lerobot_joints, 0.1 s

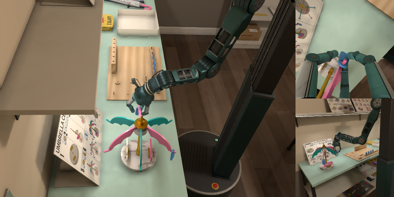R joints -46 17 89 -28 -67 -149, 456 291 150, 14 -4 -99, -96 -25 -13, 22, tips 0 -28 152, 13 8 152, -12 7 153. Torso joints 833. Base. Camera 316 1183 1183, 8 -69 -72, -98 -19 7
{"j1.pos": -45.8, "j2.pos": 17.0, "j3.pos": 89.0, "j4.pos": -27.7, "j5.pos": -67.1, "j6.pos": -148.6, "grip.pos": 15, "thumb_x.pos": 0.0, "thumb_y.pos": -28.2, "thumb_z.pos": 151.9, "index_x.pos": 13.4, "index_y.pos": 7.8, "index_z.pos": 151.9, "middle_x.pos": -12.1, "middle_y.pos": 7.0, "middle_z.pos": 152.6, "t1.pos": 832.6, "forward.pos": 0.0, "left.pos": 0.0, "turn_left.pos": 0.0}

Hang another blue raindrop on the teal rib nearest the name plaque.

{"j1.pos": -45.8, "j2.pos": 17.0, "j3.pos": 89.0, "j4.pos": -27.7, "j5.pos": -67.1, "j6.pos": -148.6, "grip.pos": 18, "thumb_x.pos": 0.0, "thumb_y.pos": -29.2, "thumb_z.pos": 152.9, "index_x.pos": 16.8, "index_y.pos": 9.5, "index_z.pos": 151.9, "middle_x.pos": -15.4, "middle_y.pos": 8.7, "middle_z.pos": 152.6, "t1.pos": 832.6, "forward.pos": 0.0, "left.pos": 0.0, "turn_left.pos": 0.0}
